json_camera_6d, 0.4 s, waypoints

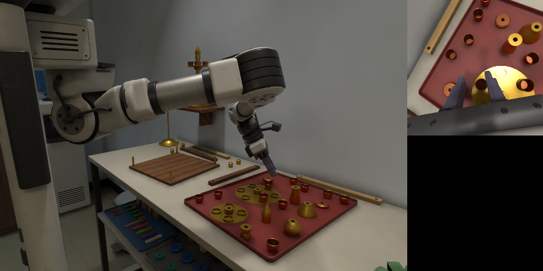R 235 119 872, 50 86 10, -20 22 -95, 37. Base. Camera 387, -1 -97 -22
{"arm": {"position": [0.235, 0.119, 0.872], "rotation": [0.842, -0.459, -0.283, -0.199, 0.225, -0.954], "gripper": 0.037}, "base": [0.000, 0.000, 0.000]}

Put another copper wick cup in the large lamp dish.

{"arm": {"position": [0.310, 0.109, 0.903], "rotation": [0.847, -0.531, 0.038, 0.182, 0.222, -0.958], "gripper": 0.040}, "base": [0.000, 0.000, 0.000]}
